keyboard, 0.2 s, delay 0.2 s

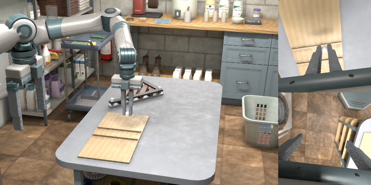R -315 491 1010, 0 100 0, 23 0 97, 128. L -45 720 1517, 0 100 -1, 98 -1 -21, 17. Base. Camera 815, 0 38 92, 100 -1 0

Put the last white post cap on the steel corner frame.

L> w48 x17
